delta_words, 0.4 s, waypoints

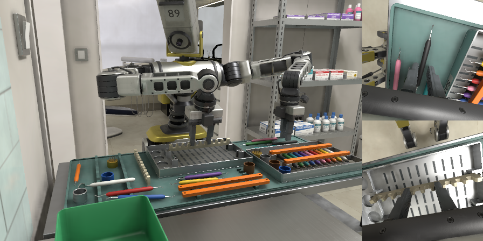R 66 313 886, -6 98 20, 95 0 30, 47. L 387 333 995, 0 100 0, 30 0 -95, 18. Base. Camera 370, 0 27 96, 100 0 0

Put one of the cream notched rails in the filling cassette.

R left 1 down 16 away 6 tipnear 11 tipright 4 close 10 L right 0 tipaway 0 B500500500
